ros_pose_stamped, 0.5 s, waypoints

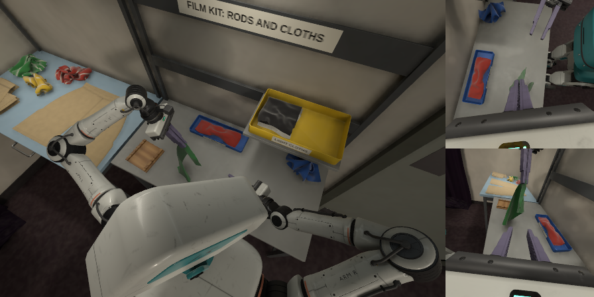R 341 34 194, 26 87 -42, 96 -24 10, 40. L 381 255 275, 8 -40 -91, -96 -28 4, 3. Base. Camera 79 -79 973, 44 22 -87, 44 -90 -1
right_pose: {position: {x: 0.3408, y: 0.0338, z: 0.1938}, orientation: {x: -0.647, y: -0.541, z: -0.449, w: 0.295}}
right_gripper: {position: 0.0400}
left_pose: {position: {x: 0.3812, y: 0.2546, z: 0.2754}, orientation: {x: 0.784, y: -0.584, z: 0.157, w: 0.141}}
left_gripper: {position: 0.0027}
base: {forward: 0.0000, left: 0.0000, turn_left: 0.000}

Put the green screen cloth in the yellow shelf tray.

right_pose: {position: {x: 0.3510, y: 0.1384, z: 0.1853}, orientation: {x: -0.647, y: -0.540, z: -0.467, w: 0.269}}
left_pose: {position: {x: 0.3812, y: 0.2551, z: 0.2757}, orientation: {x: 0.783, y: -0.584, z: 0.157, w: 0.143}}
left_gripper: {position: 0.0000}
base: {forward: -0.0001, left: 0.0000, turn_left: 0.000}
